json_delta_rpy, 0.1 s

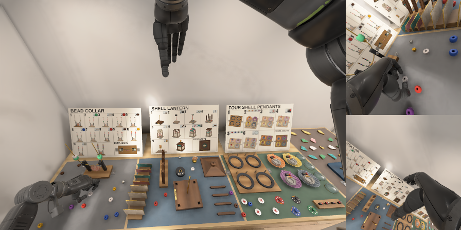R 436 0 579, 0 0 -100, 100 0 0, 96, tips 15 -12 123, 21 106 124, 4 106 125, -13 107 122, -28 104 102. L 361 380 8, 0 0 -100, -79 61 0, 14, tips 17 -26 106, 17 -68 108, 7 -43 74, -10 -41 66, -21 -39 60. Base. Head -3 36. Camera 82 -2 676, 80 -4 -60, -5 -100 0

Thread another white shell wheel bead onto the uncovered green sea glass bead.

{"left": {"position": {"x": -0.8, "y": -0.4, "z": -2.3}}}
